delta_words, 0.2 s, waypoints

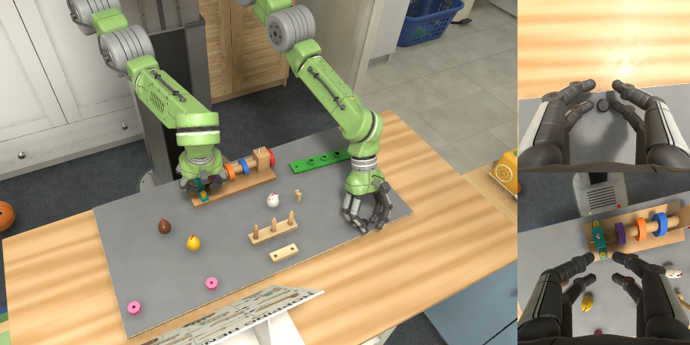R -121 751 635, -7 95 31, 97 -1 24, 25, tips 18 -21 146, 18 20 147, -18 20 147, -18 -20 147. L 290 835 573, 16 86 -48, -94 0 -33, 23, tips 18 19 147, 18 -20 147, -18 -23 147, -18 22 146. Base. Camera 869, 2 75 66, 100 -2 0

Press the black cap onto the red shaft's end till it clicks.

R right 0 open 1t500499500i500500500m500500500r500500500 L left 1 down 2 tipaway 0 close 9t500495500i500505500m500505500r500495500 B500500500
